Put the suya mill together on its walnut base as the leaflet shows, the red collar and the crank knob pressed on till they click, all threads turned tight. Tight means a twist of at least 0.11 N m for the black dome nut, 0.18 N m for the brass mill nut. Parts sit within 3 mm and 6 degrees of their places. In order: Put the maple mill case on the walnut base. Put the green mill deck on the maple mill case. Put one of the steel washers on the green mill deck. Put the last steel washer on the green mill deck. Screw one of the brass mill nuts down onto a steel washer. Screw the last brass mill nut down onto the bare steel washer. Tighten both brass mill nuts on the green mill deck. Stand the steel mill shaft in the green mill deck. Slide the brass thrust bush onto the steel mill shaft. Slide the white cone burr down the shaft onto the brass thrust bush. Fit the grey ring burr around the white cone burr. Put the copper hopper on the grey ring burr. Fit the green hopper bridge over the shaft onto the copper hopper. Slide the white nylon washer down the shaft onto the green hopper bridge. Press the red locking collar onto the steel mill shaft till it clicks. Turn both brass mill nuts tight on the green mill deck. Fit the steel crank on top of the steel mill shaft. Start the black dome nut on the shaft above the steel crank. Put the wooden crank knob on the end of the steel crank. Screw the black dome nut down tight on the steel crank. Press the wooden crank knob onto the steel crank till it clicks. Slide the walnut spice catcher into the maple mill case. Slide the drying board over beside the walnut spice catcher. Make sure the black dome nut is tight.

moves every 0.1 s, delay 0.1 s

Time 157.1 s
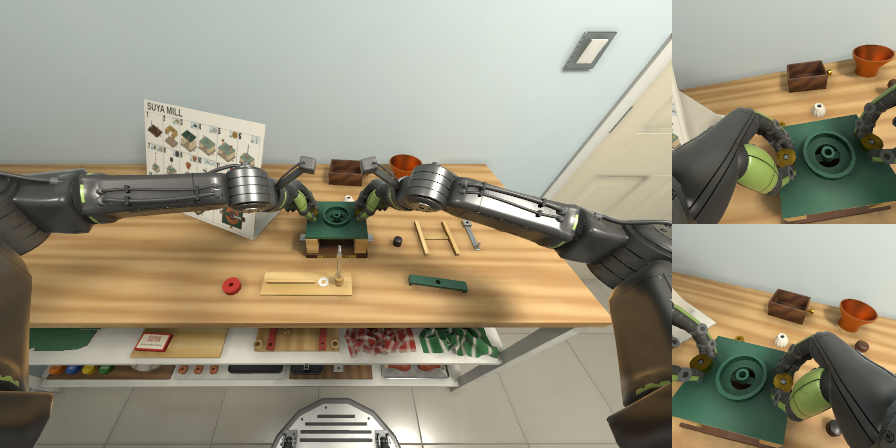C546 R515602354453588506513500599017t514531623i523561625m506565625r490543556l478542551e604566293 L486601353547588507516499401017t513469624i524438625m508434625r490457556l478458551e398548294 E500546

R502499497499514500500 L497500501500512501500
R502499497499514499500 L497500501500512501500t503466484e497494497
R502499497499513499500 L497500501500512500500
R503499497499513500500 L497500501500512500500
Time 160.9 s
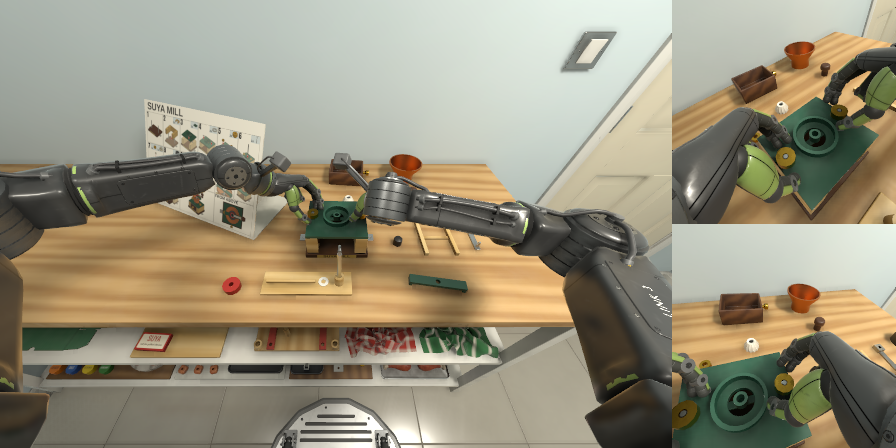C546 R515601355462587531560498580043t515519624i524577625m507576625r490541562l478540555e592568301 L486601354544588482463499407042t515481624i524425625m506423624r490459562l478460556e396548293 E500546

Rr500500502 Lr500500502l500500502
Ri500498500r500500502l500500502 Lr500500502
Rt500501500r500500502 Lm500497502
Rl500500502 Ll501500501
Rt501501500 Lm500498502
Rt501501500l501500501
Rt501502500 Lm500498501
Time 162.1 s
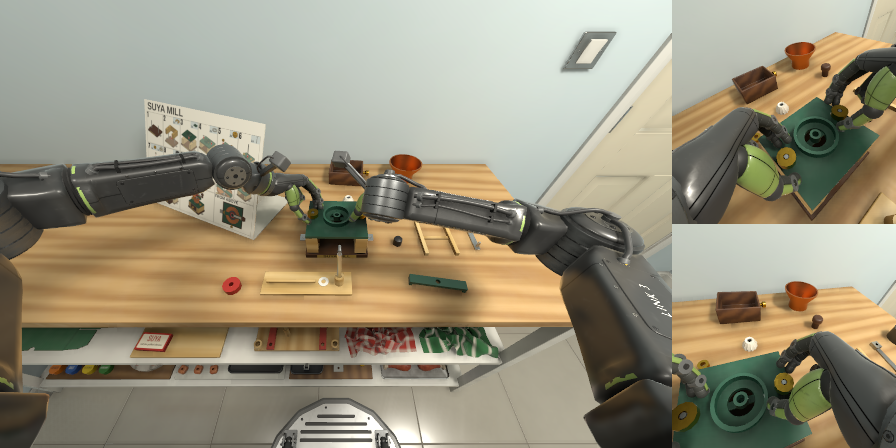C546 R515601355463588530562500578040t515519624i524574625m507575625r490541566l479539559e591568302 L486601354544588482463500407042t515481624i524425625m506422626r490459566l479460559e396548293 E500546

Rt501500500
R504494496 L501501499500497500500
R511482490 L499501499500491501500
R517473486500498499500 L498501498500485501500m499499500
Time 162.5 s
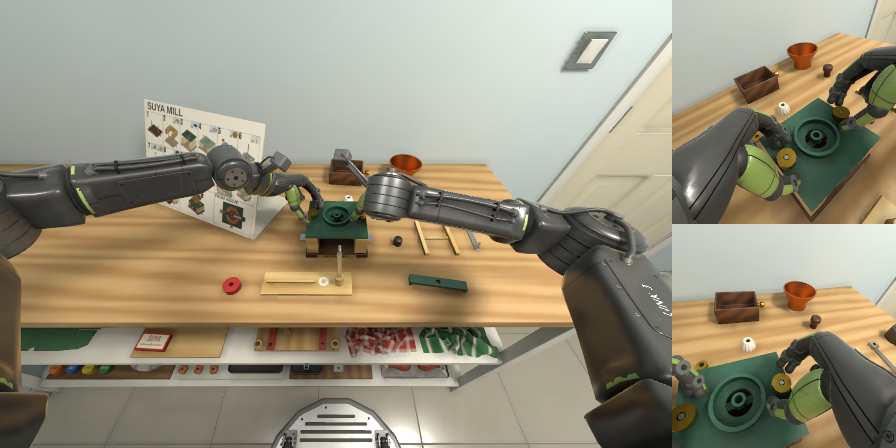C546 R516599354463588529562500578040t515519624i524574625m507575625r490541566l479539559e591567301 L486601354545588484466500406041t515481624i524425625m507423626r490459566l479460559e396547292 E500546

R520473485499494498500 L497501498500483501500
R517478488498488497500 L499501498499483500500
R512486492497480496500e525487484 L500500498500482500500
R510491495497476495500 L500500498500482500500
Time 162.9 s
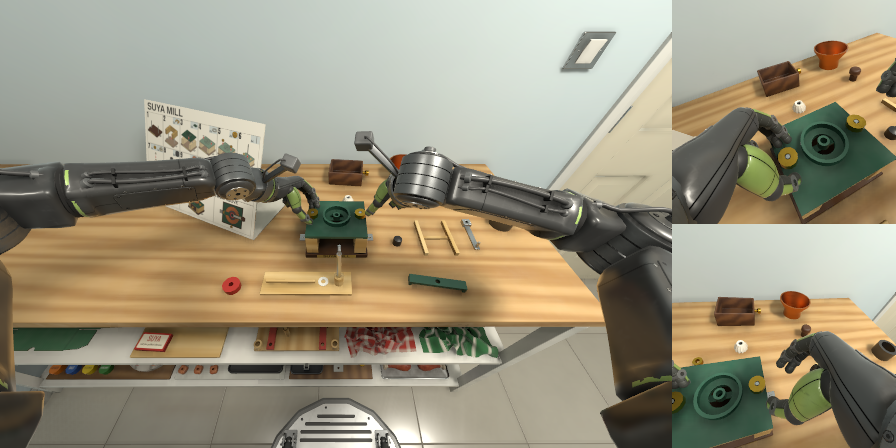C546 R523589349463590523551499586040t515519624i524574625m507575625r490541566l479539559e600562297 L485601354547588495490500400042t515481624i524425625m506422625r490459566l479460559e396545292 E500546

R512489493497475494500 L499500498500482500500e507499505
R515486490498474493500 L500500498500482500500
R516484489499474493500 L500500497500482500500m499501500
R516485489499475493500 L501500497500482500500
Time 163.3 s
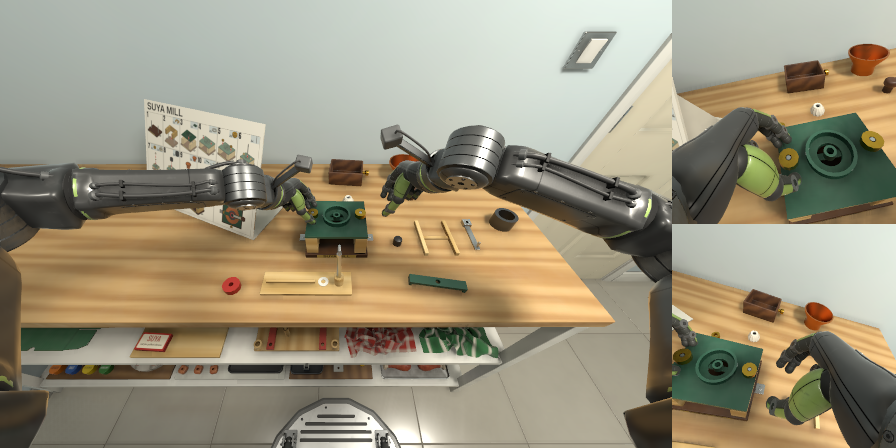C546 R529585345466594505515500599040t515519624i524574625m507575625r490541566l479539559e610558289 L485601354546588508517500401042t515481624i524425625m506422625r490459566l479460559e398545293 E500546

R516485489500475493500 L501499498500483500500
R516486489501474493500 L501498498501483500500
R515486488502474493500 L501498498501483500500m501501500
R515485488502474494500 L501499497500483500500m501503500e517497510
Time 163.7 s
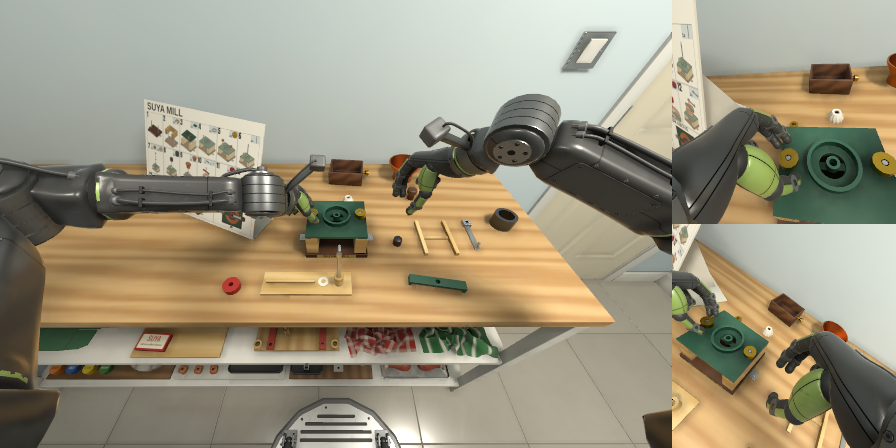C546 R537579340477597495476500597040t515519624i524574625m507575625r490541566l479539559e617555282 L485601354543588520543500410041t515481624i524425625m505423625r490459566l479460559e403546297 E500546

R516485488503474494500 L500499497500483500500m501502500
R515485487504474493500 L500498498500484500500
R515486487504475493500e505494492 L501498498500485500500
R514486488504476495500 L500499498500488500500
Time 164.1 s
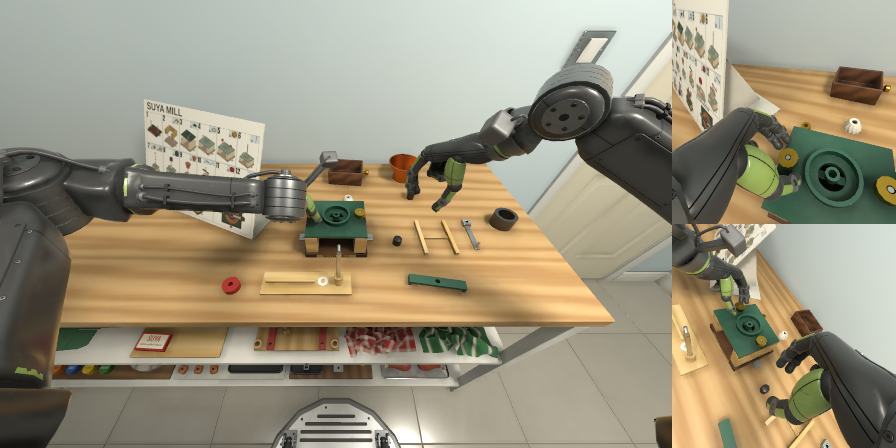C546 R544572334489599493441499580040t515519624i524574625m507575625r490541566l479539559e620553277 L485601354536588530564500423040t515481624i524425625m506425625r490459566l479460559e410545301 E500546

R513487488504477496500 L500500498500494500500
R512488489504479496500 L499499499
R510490491504482496500
R508492492503485497500
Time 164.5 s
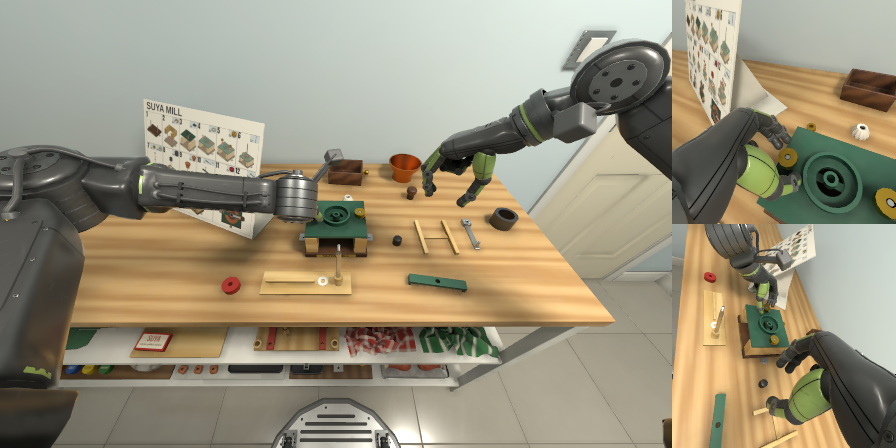C546 R551567330497600496418499557040t515519624i524574625m507575625r490541566l479539559e622552274 L485601354534588533570500429040t515481624i524425625m506425625r490459566l479460559e414545303 E500546

R506493493503488498500
R504495495502492499500
R502497497
R500498499500499500500
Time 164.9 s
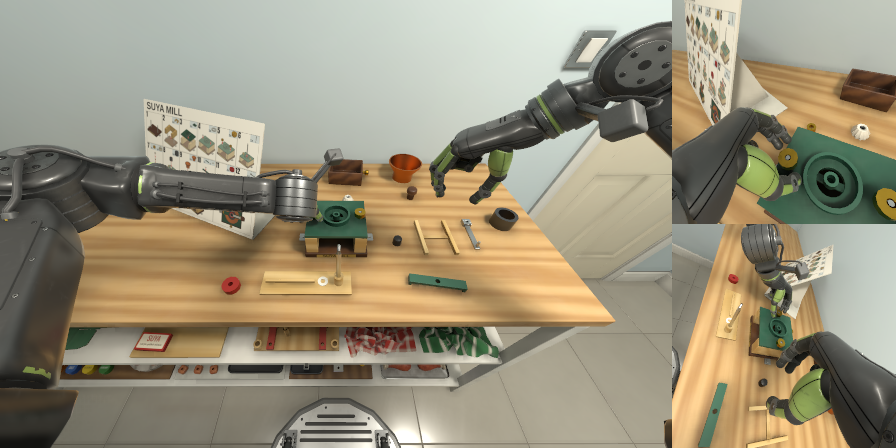C546 R554565328499600500410499543040t515519624i524574625m507575625r490541566l479539559e623552273 L485601354534588533570500429040t515481624i524425625m506425625r490459566l479460559e414545303 E500546

hold
R498499499
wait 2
R497499498
hold
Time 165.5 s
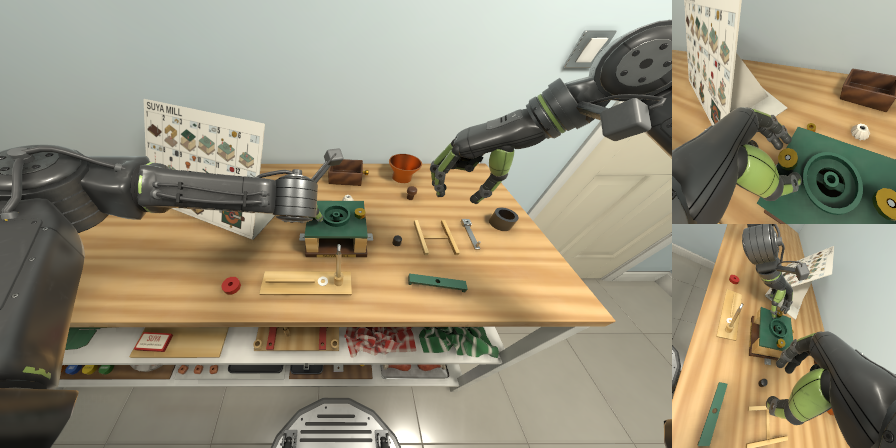C546 R554565328499600500410499543040t515519624i524574625m507575625r490541566l479539559e623552273 L485601354534588533570500429040t515481624i524425625m506425625r490459566l479460559e414545303 E500546

hold
hold
L499500499t500499500m500501500
L500501500t501491499i499504500m500505499r500500499l500500499
L500501500t500495500i500504500m500505500r500500501l500501501
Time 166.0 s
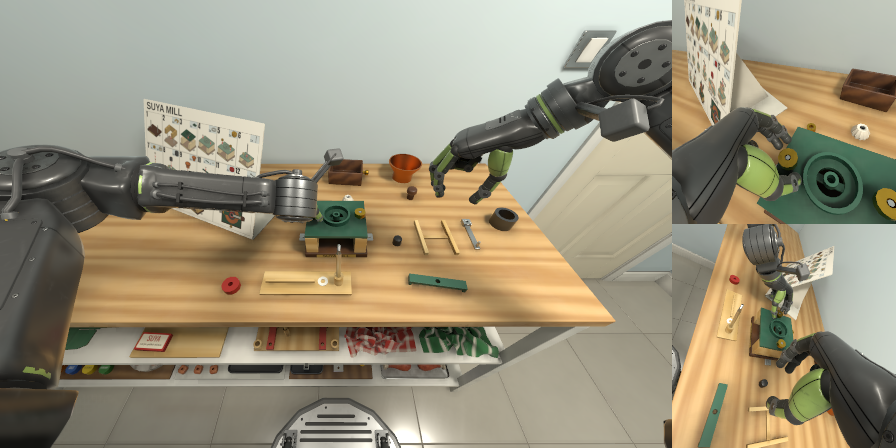C546 R553565328499600500410499543040t515519624i524574625m507575625r490541566l479539559e623552273 L485601354534588533570500429040t515480624i524425625m506426625r490459566l479460559e414545303 E500546

Lt500496500i500504500m500505500
Lt500497500i500504500m500504500l500500501
Li500504500m500505500
Lt500496500i500504500m500505500
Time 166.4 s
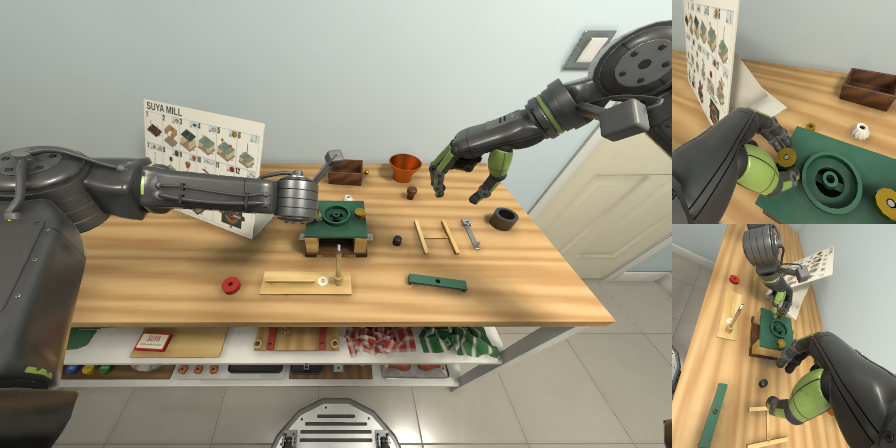C546 R553565328499600500410499543040t515519624i524574625m507575625r490541566l479539559e623552273 L485601354534588533570500429028t515474624i524430625m506432625r490459566l479461560e414546303 E500546

Lt500501500i500504500m500505500
Li500504500m500501500
Li500504501
Li500504500
Lt501488497i499504498m500507497r500500499l500500499
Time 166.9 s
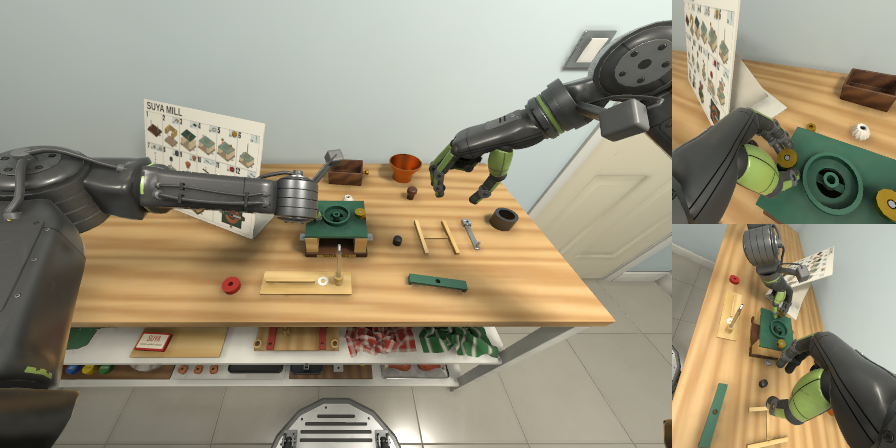C546 R553565328499600500410499543040t515519624i524574625m507575625r490541566l479539559e623552273 L485601354534588533570500429024t515475624i524436626m506434626r490459566l478461560e414546303 E500546

Lt502474491i498511495m499514494r500500497l501500497
Lt504463484i497518493m499519491
Lt504464484r500500497l501499497
L499499499499501499500i497518493m499518492r500500497
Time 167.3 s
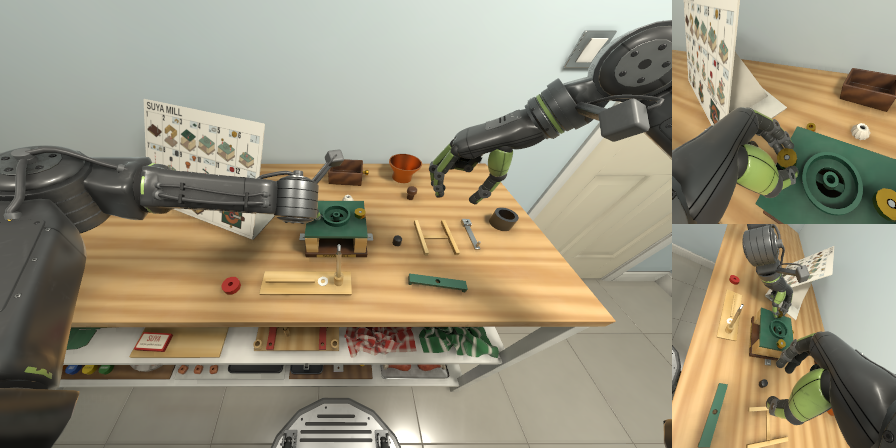C546 R553565328499600500410499543040t515519624i524574625m507575625r490541566l479539559e623552273 L485601354533588533570500429019t514471623i524437625m507436624r490459564l479461557e414546303 E500546

L499499499499506499500t504472489i498515494m499515494r500500497l500500498
L498499500500510500500t503476491i498513495m499513495r500500497l500500498
L498499500501512500500r500500497l500500498e488498494
L499499500500513500500t502475491m499511496l500499498
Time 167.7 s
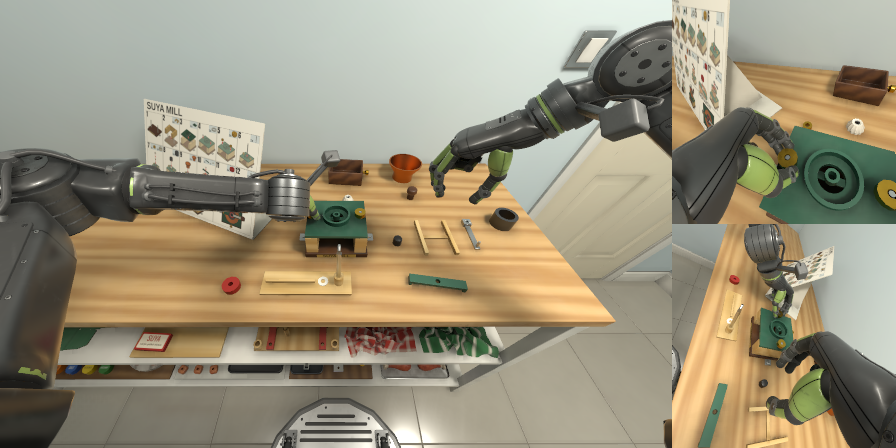C546 R553565328499600500410499543040t515519624i524574625m507575625r490541566l479539559e623552273 L485601354537588529562500422019t516472624i524437625m507437624r490460560l479460554e411546302 E500546

L499499500500513500500r500499497l500499498
L499499500500513499500t502472490m499512496l500499498
L499499500500513499500t502469488i498515495m500513495
L499499500500512500500t502465485i498517493m500514494r499499499l500499499
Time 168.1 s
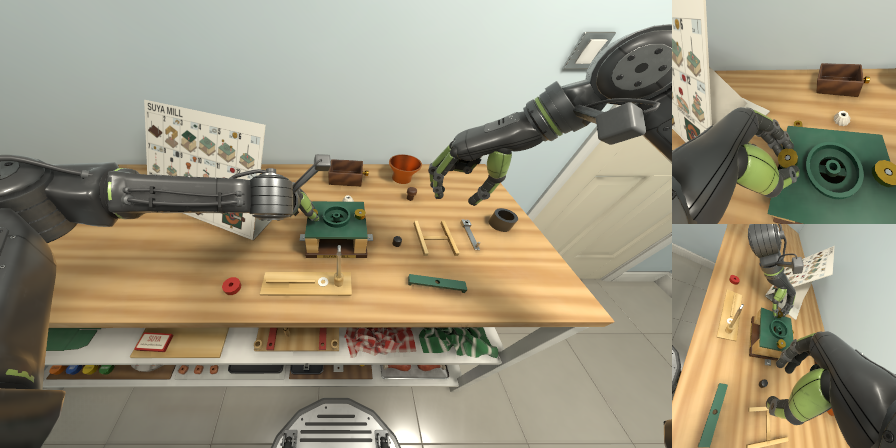C546 R553565328499600500410499543040t515519624i524574625m507575625r490541566l479539559e623552273 L485602354542588521546499411019t517472624i523437625m506438624r490459557l478459552e405546299 E500546

L499499500500512500500t502464484i498518493m500515494
L500499500500513500500r500499499e492498494
L500499500500513499500r500499499
L500499500500513499500
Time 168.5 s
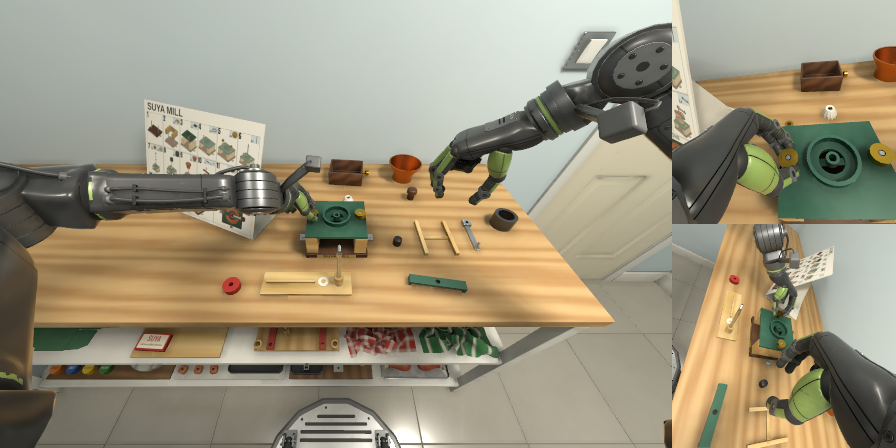C546 R553565328499600500410499543040t515519624i524574625m507575625r490541566l479539559e623552273 L485601354545588513528500404018t517471624i524437625m507439624r490458556l478458551e401546296 E500546

L500499500500513500500
L500499500500513500500
L500499500500513500500
L500500499500513500500e497496497
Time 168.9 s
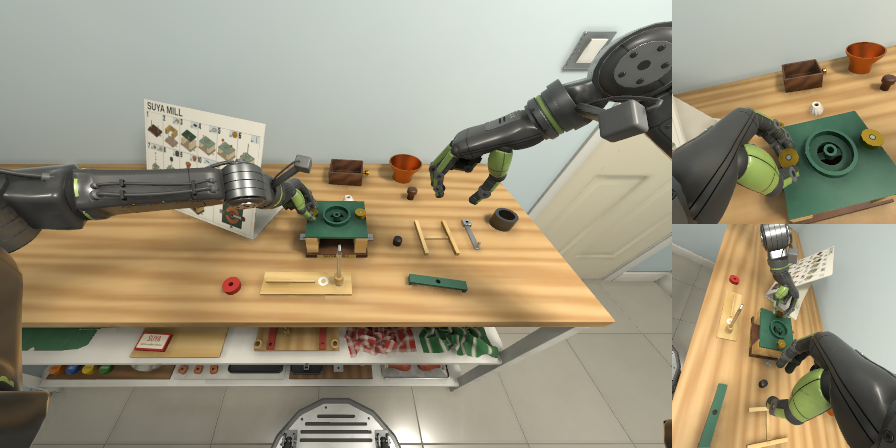C546 R553565328499600500410499543040t515519624i524574625m507575625r490541566l479539559e623552273 L485601354547588504509499400018t517472624i524437625m507439624r490457556l478458551e398546293 E500546

L500500499500512500500t501463483m499513494
L500500499500513500500
L500500499500513499500
L500500499500513499500
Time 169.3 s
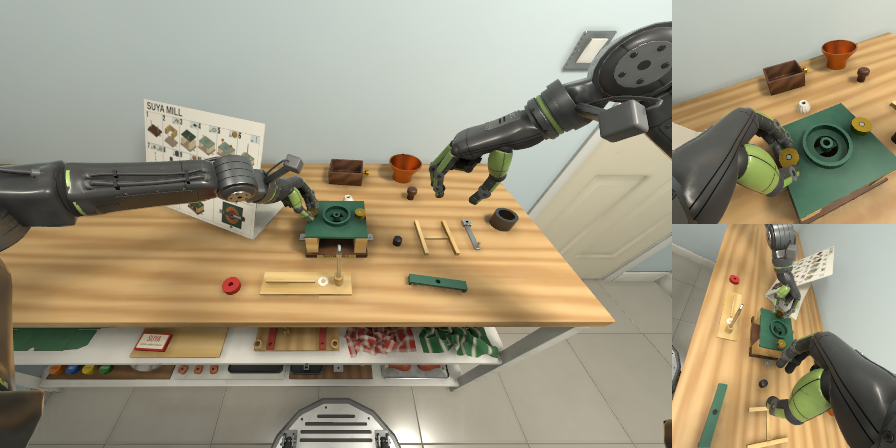C546 R553565328499600500410499543040t515519624i524574625m507575625r490541566l479539559e623552273 L485601354546588495490500401018t518471624i525437625m506439623r490457556l478458551e396544292 E500546

L500500499500513500500
L500499499500513500500t498464483m500512496
L501499499500513500500
L501499498500512500500
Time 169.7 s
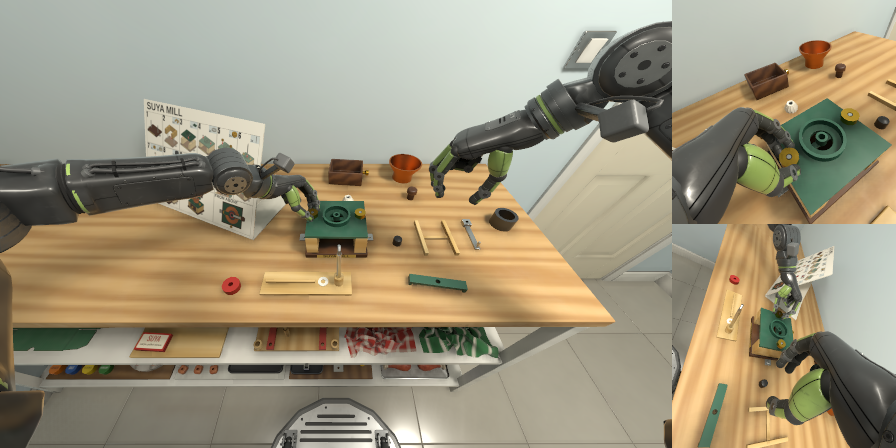C546 R553565328499600500410499543040t515519624i524574625m507575625r490541566l479539559e623552273 L485601354545588487472500404018t519471624i525437625m506440623r490457556l478458551e396545292 E500546

L501499498500508500500
hold
hold
hold
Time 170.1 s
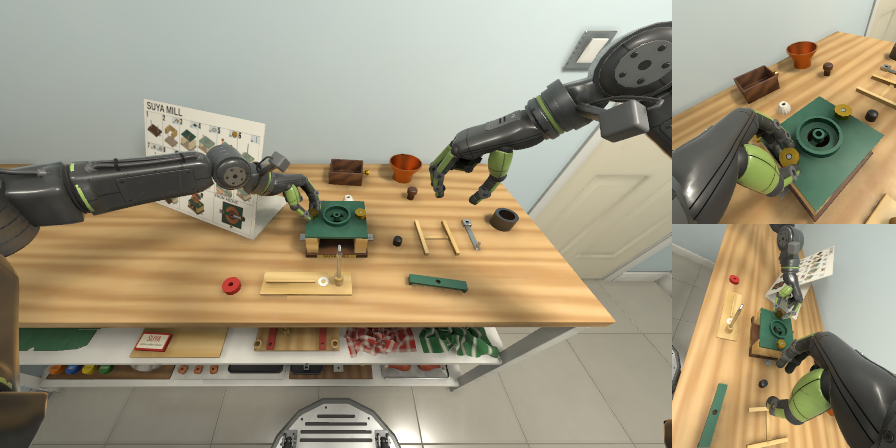C546 R553565328499600500410499543040t515519624i524574625m507575625r490541566l479539559e623552273 L485601354544588483464500407018t518471624i525437625m506439623r490457556l478458551e396546292 E500546

Lt498481494i498509497m500506498
Lt501500500i500501500m500501500
Lt500502500i500498500m500498500
Lt500504500i500496500m500496500
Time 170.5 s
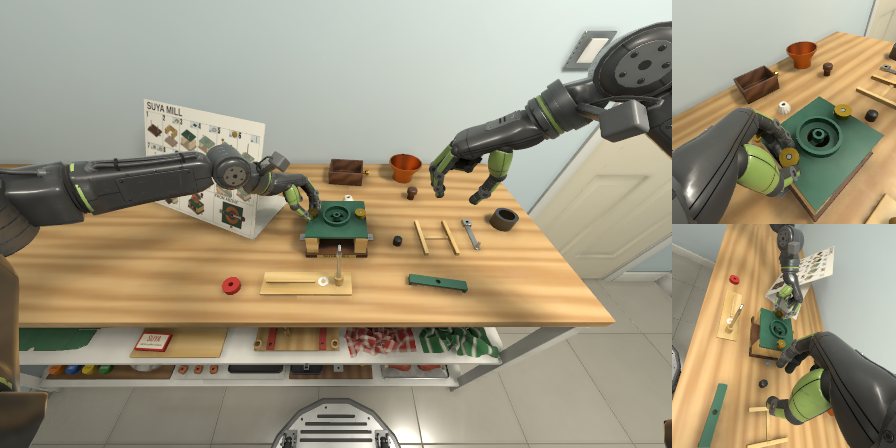C546 R553565328499600500410499543040t515519624i524574625m507575625r490541566l479539559e623552273 L485601355544588483463500407020t519473624i525436625m506438623r490457556l478458551e396546292 E500546

Lt499510500i500490500m500489501r500501502l500501501
Lt498509500i499489500m500486502r500503503l501502505
Lt498505500i499494500m500487502r500502506l500501503
Lt498501500i499499500m501490502r500501504l501502504
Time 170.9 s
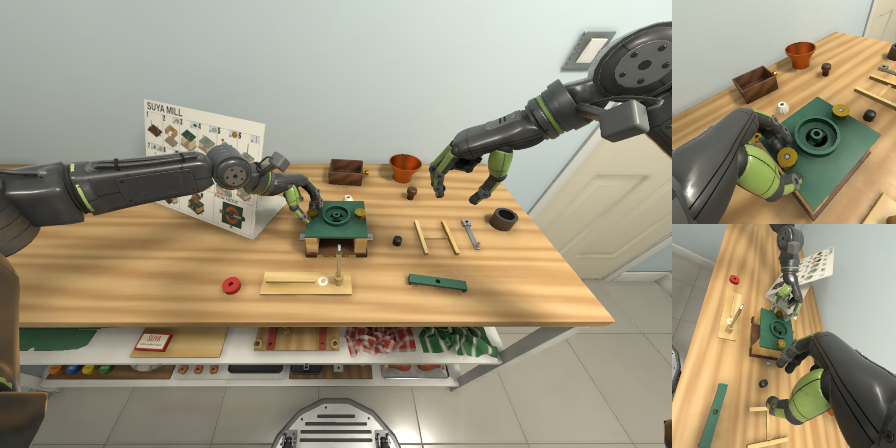C546 R553565328499600500410499543040t515519624i524574625m507575625r490541566l479539559e623552273 L485601354544588483463500407040t517481624i525425625m506427624r490460559l478460554e396547293 E500546

Lt498499500m501493501l501502503
Lt499499500r500500502l501501503
Lm500496501r500500502
Lm499498501r500500502l500500502
Lr500500502
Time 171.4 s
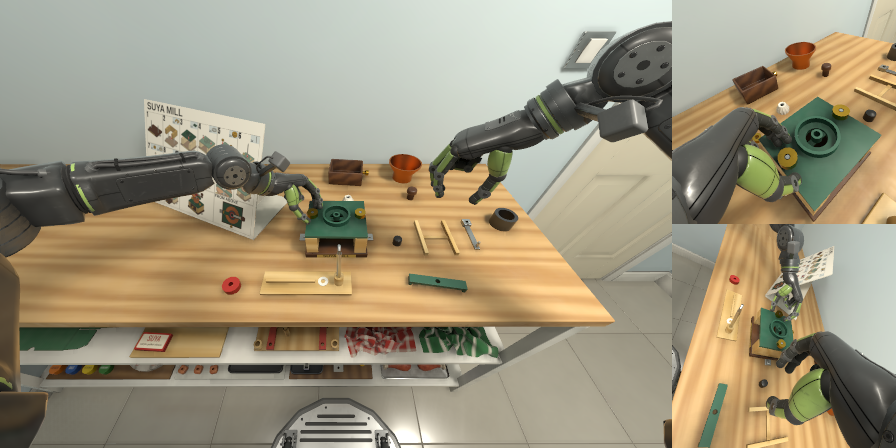C546 R553565328499600500410499543040t515519624i524574625m507575625r490541566l479539559e623552273 L485601354544588483463500407042t515481624i524425625m507421625r490460563l479461558e396547293 E500546

L496495500499500500500m499499501r500500502
L491485502m499500501e497494497
L490477500m500503500e496488495
R499499498 L493474495500499500500m500505500e494488493
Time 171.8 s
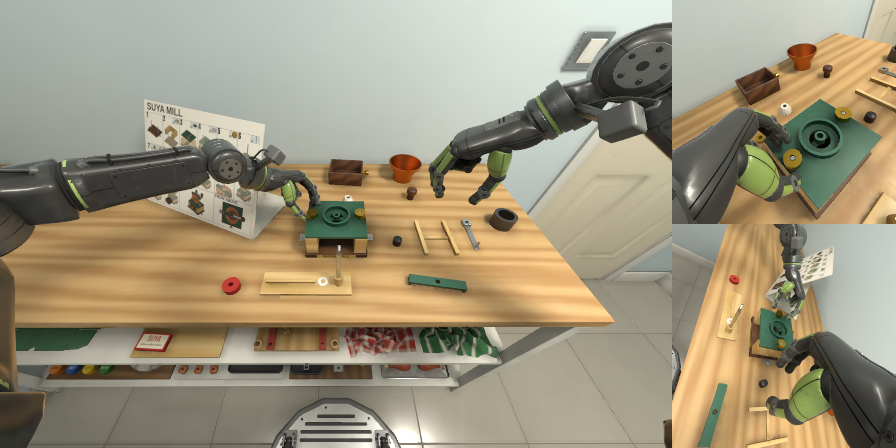C546 R553565328499600500410499543040t515519624i524574625m507575625r490541566l479539559e623552273 L483597355544588482463500407043t515481624i524425625m506421626r490460565l479461559e396546292 E500546

L497478489500498500500
L501482487501497500500
L503490489
L502495494
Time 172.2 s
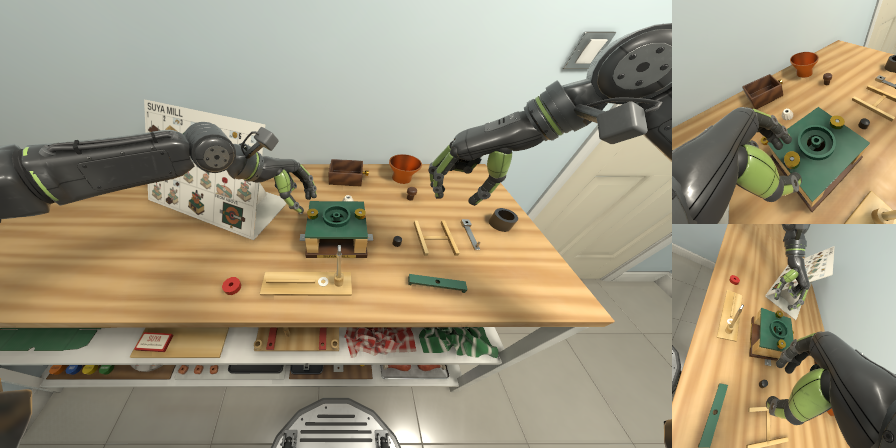C546 R553565328499600500410499543040t515519624i524574625m507575625r490541566l479539559e623552273 L482589351544588484466500406040t515481624i524425625m506425626r490460566l479461559e393541289 E500546

hold
hold
hold
Lt500501500i500499500m500501499
Lt499507502i498491502m499510495
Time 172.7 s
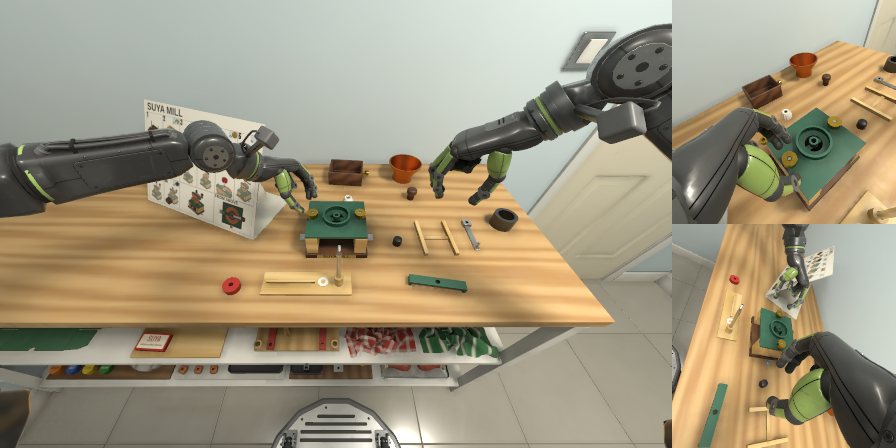C546 R553565328499600500410499543040t515519624i524574625m507575625r490541566l479539559e623552273 L483589350544588484466500406040t515481624i524425625m506425626r490460566l479461559e393540288 E500546

Lt499518501i495480501m499522479
Lt500526499i495474498m500528461
Lt501523497i494480496m501518458
Lm501506474
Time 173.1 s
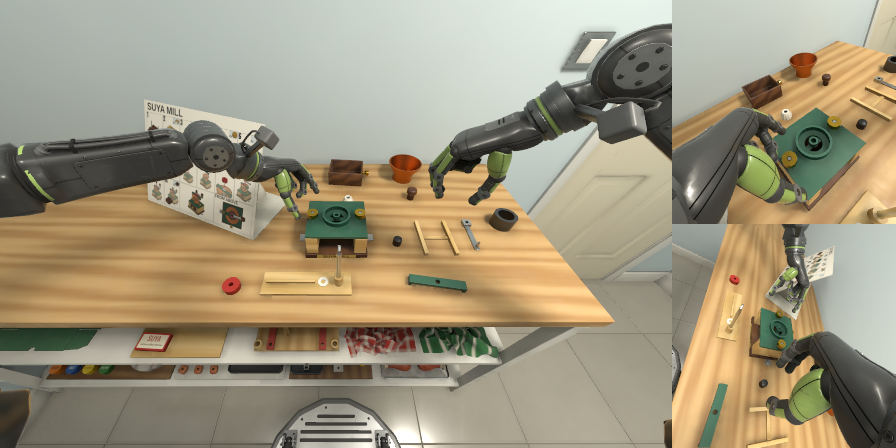C546 R553565328499600500410499543040t515519624i524574625m507575625r490541566l479539559e623552273 L483589350544588484466500406060t515503625i519401625m505454593r490460566l479461559e393540288 E500546

Li497496499m501501490
Lm500500497
hold
Lm500500499
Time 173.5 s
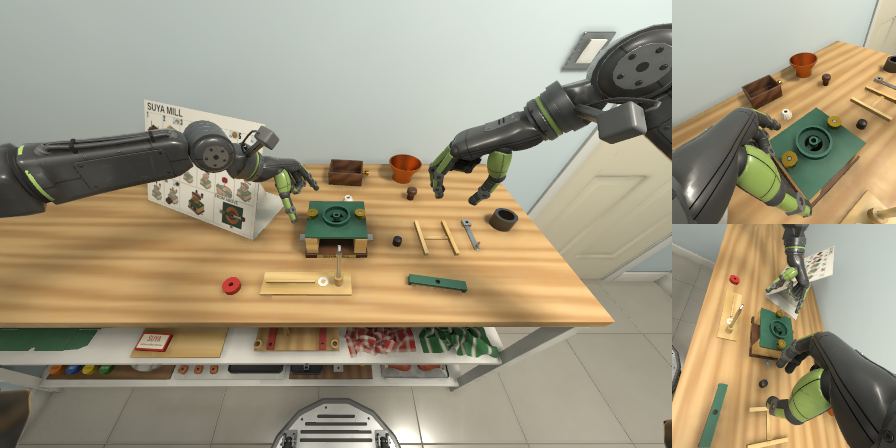C546 R553565328499600500410499543040t515519624i524574625m507575625r490541566l479539559e623552273 L483589350544588484466500406072t515512623i515394624m506456575r490460566l479461559e393540288 E500546

L500500496t500484502i500517502
L501502491500499500500t500482502
L501504486t500485501i500514501
L502505482500499500500t500489500i500511500
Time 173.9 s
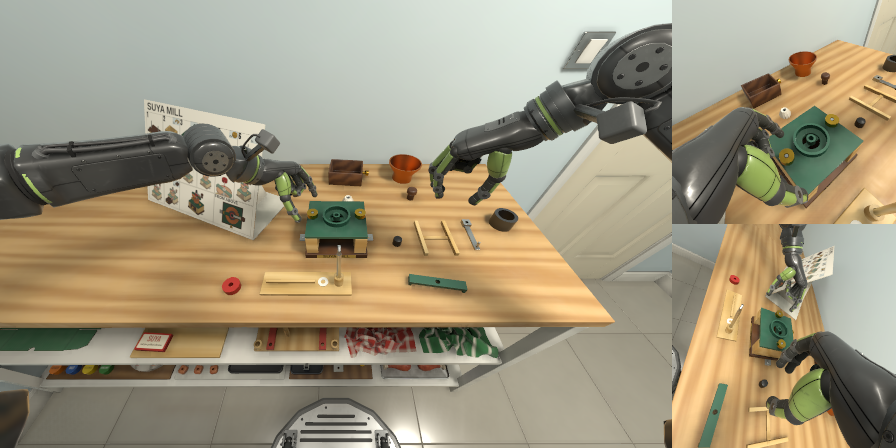C546 R553565328499600500410499543040t515519624i524574625m507575625r490541566l479539559e623552273 L483589348544588484467500406049t515497625i515410626m506456575r490460566l479461559e392540288 E500546

L503505480500498500500t500488500i500511500
L503506478t500487500i500510500e496497495
L503507477500498500500t500490500i500512500e496497495
L503508476500498500500t500491500i500506500
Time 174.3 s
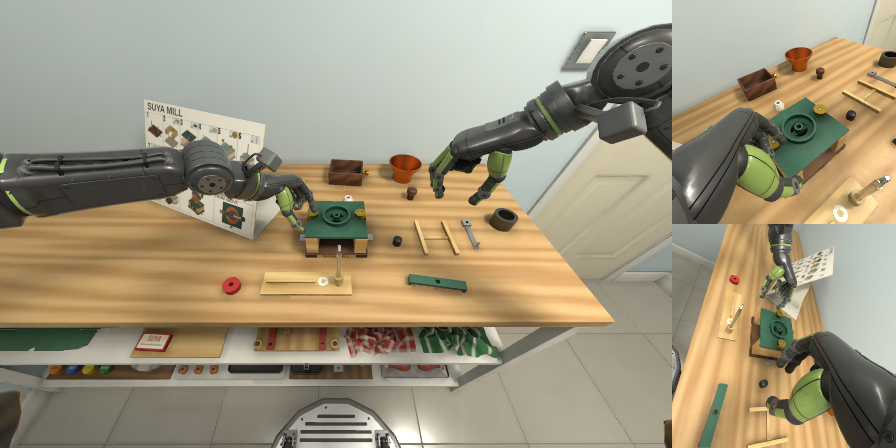C546 R553565328499600500410499543040t515519624i524574625m507575625r490541566l479539559e623552273 L484592339545588485469500405028t515483625i515423626m506456575r490460566l479461559e390539285 E500546

L503507476500498500500t500498500i500507500
L503508477500498500500t500496500
L503507478t500496499i500506499
L503507478500499500500t501485496i502515496m500500497r500499498l500499499
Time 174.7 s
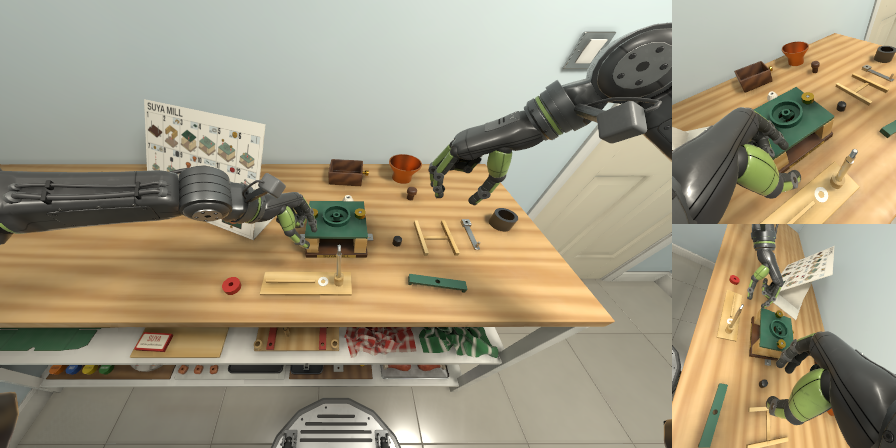C546 R553565328499600500410499543040t515519624i524574625m507575625r490541566l479539559e623552273 L486596329545588487472500404018t515477625i515431626m506456575r490460566l479461559e388540283 E500546

L503508481500498500500t500499500i500499500m500500499r500500501l500500501
L502510485i499495501m500500501r500500501
L502512490500499500500
L503513495
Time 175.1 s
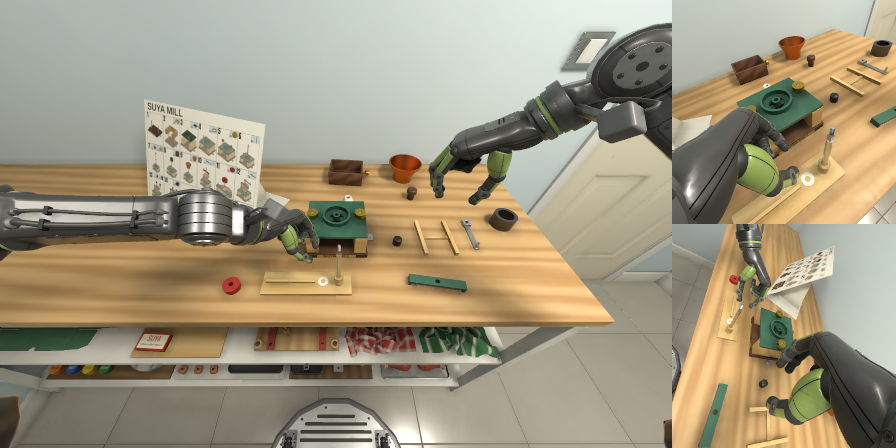C546 R553565328499600500410499543040t515519624i524574625m507575625r490541566l479539559e623552273 L487600322545588487474500404014t515473624i515433625m506456574r490460566l478461560e387544283 E500546

L506512497500499500500e504506507
L508509497e508504509
L509505496e507504508
L509504496e508505508
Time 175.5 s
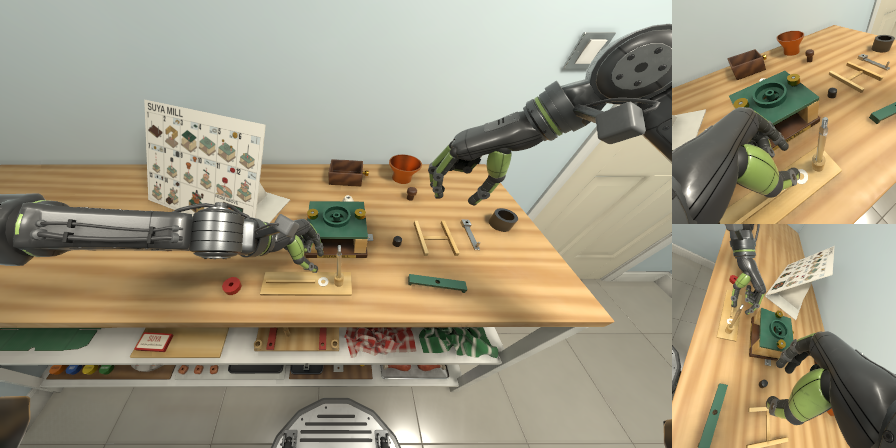C546 R553565328499600500410499543040t515519624i524574625m507575625r490541566l479539559e623552273 L490606321546588488475500403015t515474625i515432625m506456575r490460566l478461560e389547286 E500546

L508503496e507505507
L506502497e504504505
L504502498e504502504
L502500499e501501502
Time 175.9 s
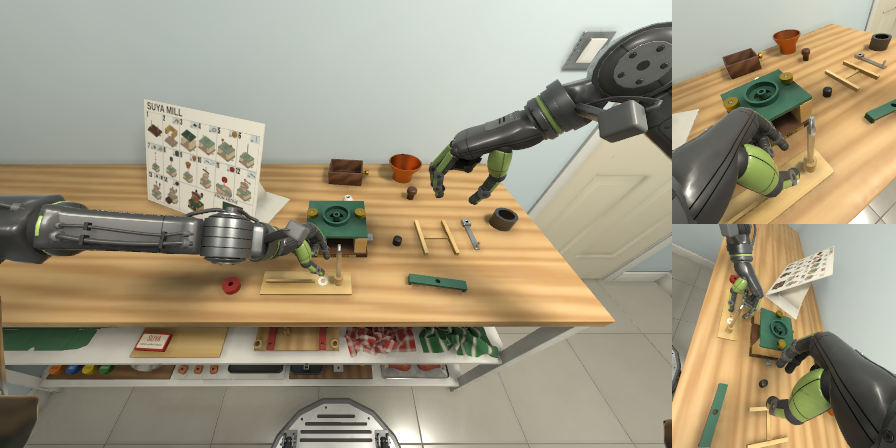C546 R553565328499600500410499543040t515519624i524574625m507575625r490541566l479539559e623552273 L494607320546588488475500403015t515474625i515432625m506456575r490460566l478461560e391549289 E500546

Le501499501
hold
hold
L508504496
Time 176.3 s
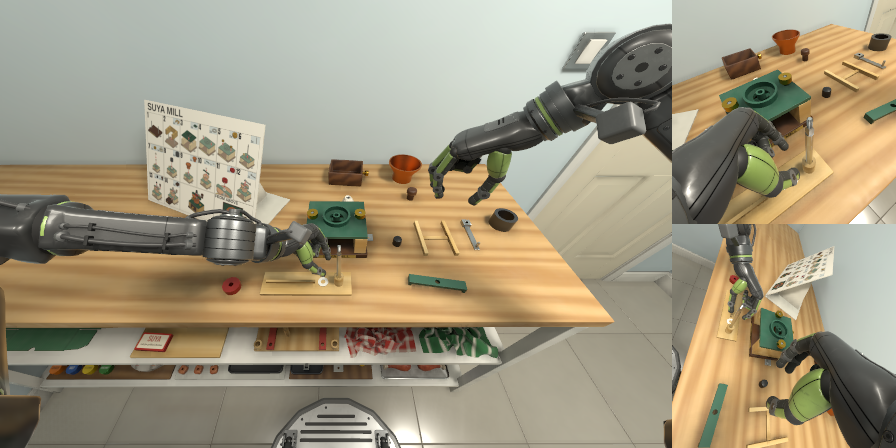C546 R553565328499600500410499543040t515519624i524574625m507575625r490541566l479539559e623552273 L494607320545588488475500403015t515474625i515432625m506456575r490460566l478461560e392549289 E500546

L517509493t500494500i500505500
L518509494
L514506495t500494500i500505500
L507502497t500496499i500504499m500500499l501499499
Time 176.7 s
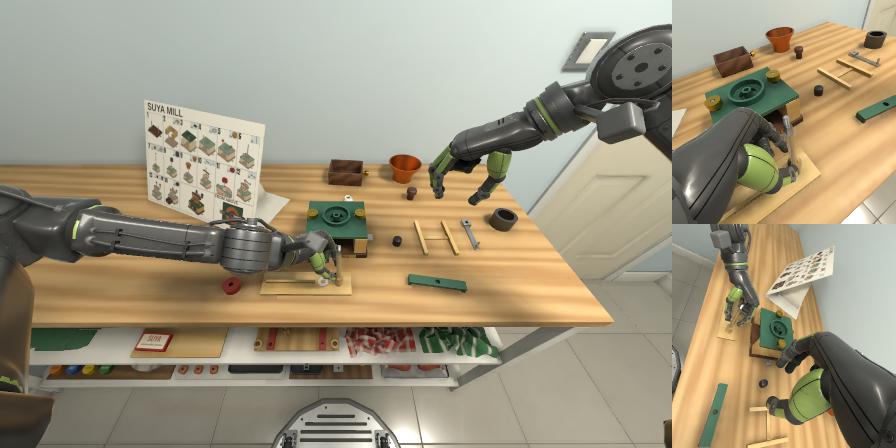C546 R553565328499600500410499543040t515519624i524574625m507575625r490541566l479539559e623552273 L500611318545588488475499403008t515469625i515436626m506456575r490460566l478461560e397552293 E500546

L501500498t499500500i500501500
Lt499500500i500501500
Lt500497500i501504500
Lt500495500m500500501
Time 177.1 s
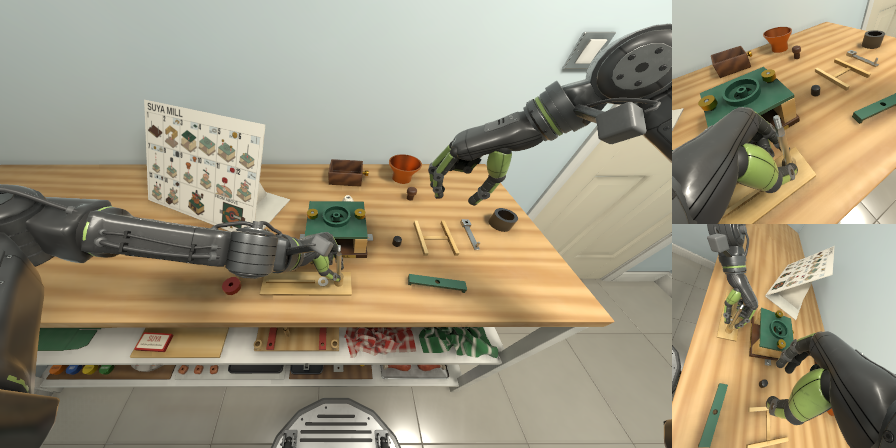C546 R553565328499600500410499543040t515519624i524574625m507575625r490541566l479539559e623552273 L501611318545588488475500403005t515468624i515439625m506456574r490460566l479460559e398553295 E500546

Lt500495500i500505500
Lt500496500i500504500
Lt500497499i500503499m500500499
Lt501493497i501507497m500500497r500500497l500500498
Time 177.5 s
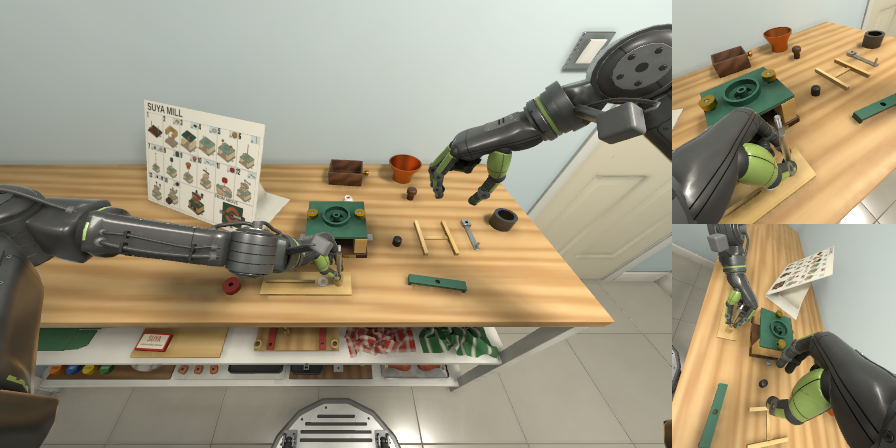C546 R553565328499600500410499543040t515519624i524574625m507575625r490541566l479539559e623552273 L501611318545588488475500403000t515464625i516442626m506456575r490460566l479460559e398553295 E500546

Lt501489496i502510496
Lm500500497r500500497l500500497
Lt501489496i502511496m500500497r500500497
Lm500500497r500500497l501500498
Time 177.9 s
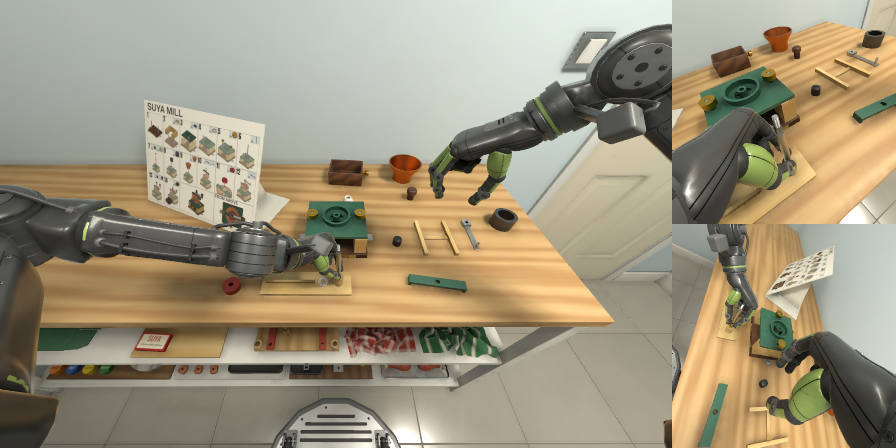C546 R553565328499600500410499543040t515519624i524574625m507575625r490541566l479539559e623552273 L501612318545588488475500403000t515463624i516443625m506456571r490460563l479460556e398553295 E500546

Lt501489496m500500497r500500497l501499498
L499496499i502512496m500500497r500500497l500499498
L499483499m500500497l500500498e500486499
L499469501m500500497r500499498l500500498e498475497
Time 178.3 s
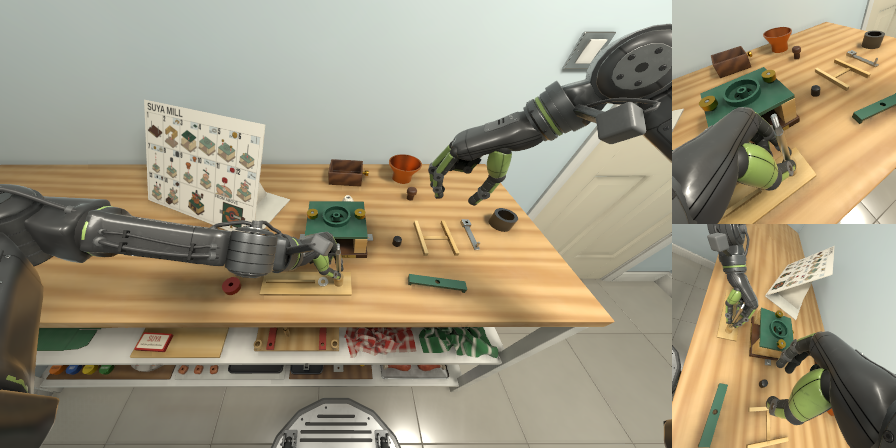C546 R553565328499600500410499543040t515519624i524574625m507575625r490541566l479539559e623552273 L501610318545588488475499403000t515463624i517443625m507456567r490460559l479459554e398553295 E500546

L499461508t502488497m500500497r500499498l500499498e499472496
L499460518e500472496
L499467532t502488496m500499498r499499499l500499499e503476498
L498476541e507484501
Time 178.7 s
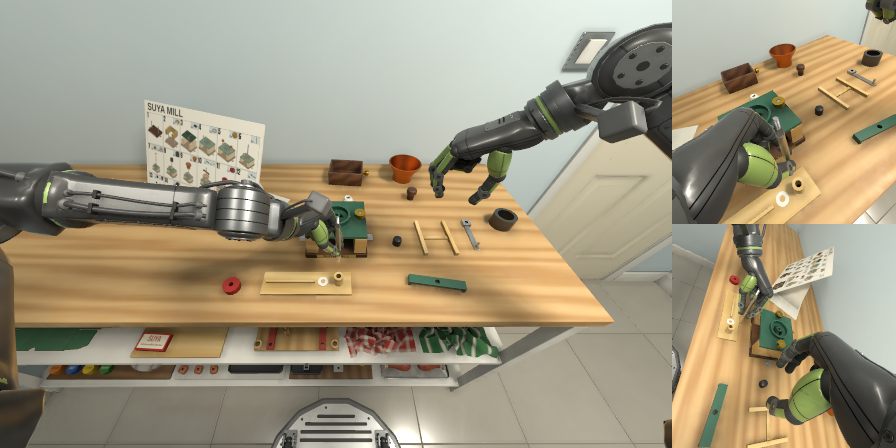C546 R553565328499600500410499543040t515519624i524574625m507575625r490541566l479539559e623552273 L501594324545588488475500403000t515463624i517443625m507456564r490459557l478459552e398542293 E500546

L497478545e509488503
L497478545500500500500r500498499
L498480541
L498483535
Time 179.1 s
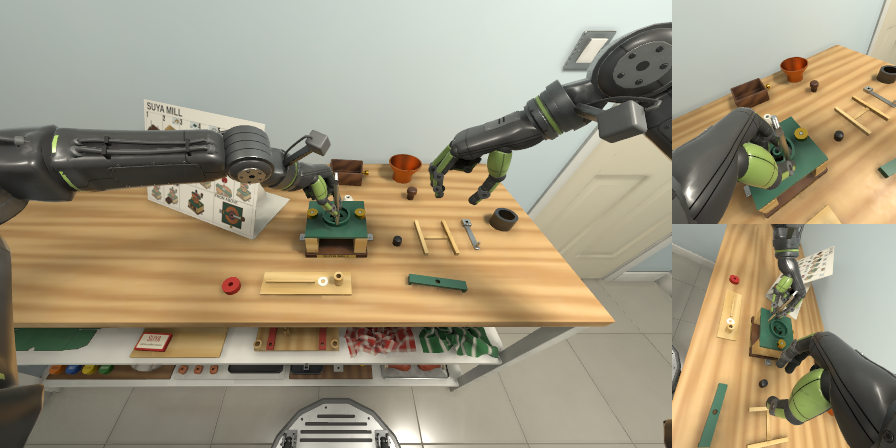C546 R553565328499600500410499543040t515519624i524574625m507575625r490541566l479539559e623552273 L500585344545588487475499403000t515463624i517443625m507455563r490457556l478458551e402535294 E500546

L498497524
L498511514
L499516506
L499515501
